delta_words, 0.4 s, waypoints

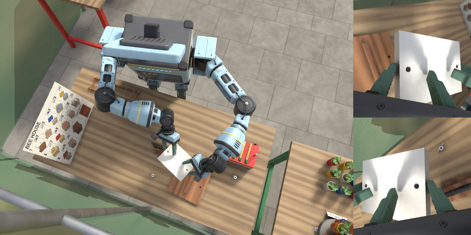R -80 1307 277, 2 79 -62, -78 39 48, 55. L 16 1307 184, -62 78 2, -48 -40 78, 56. Base. Camera 1540, -3 94 33, 100 3 0

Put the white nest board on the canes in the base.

R right 1 up 2 near 2 tipnear 1 tipright 1 close 2 L left 4 up 1 away 3 cw 1 close 2 B503515527
